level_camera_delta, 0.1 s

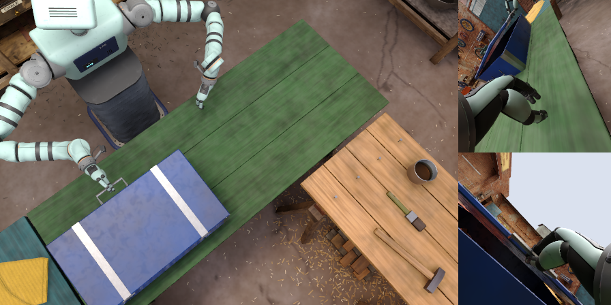R -411 1291 273, 52 58 -63, 37 -81 -45, 0, tips 13 35 104, 17 41 105, 5 36 103. L -88 1398 688, 0 100 0, 36 0 93, 24, tips 13 -21 104, 18 -58 106, 3 -58 105. Base. Camera 1470, 2 95 31, 100 -2 0

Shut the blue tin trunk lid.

R496512503500500500500t498521490i499483492m499497498 L499500500500500500499t500500500i500500500m500500500 B500500500
